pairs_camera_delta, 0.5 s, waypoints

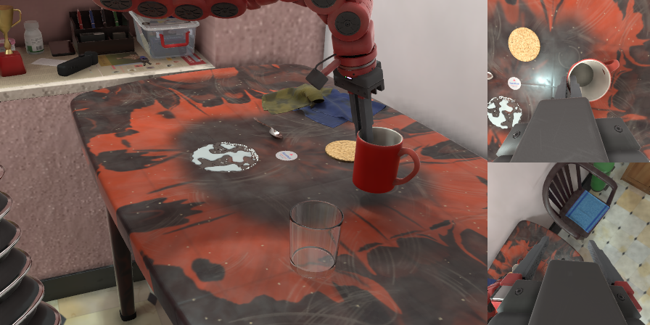R 153 -174 413, 47 84 27, -59 53 -61, 80. L 216 -49 1045, 21 79 58, 57 38 -73, 6. Camera 1275, 1 -89 -46

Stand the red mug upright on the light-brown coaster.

R: position x=+0 y=-1 z=+0 rotation rx=+0.0 ry=+0.0 rz=-0.1 | L: position x=-16 y=-54 z=+106 rotation rx=+0.1 ry=-25.3 rz=-13.2 grip=-6
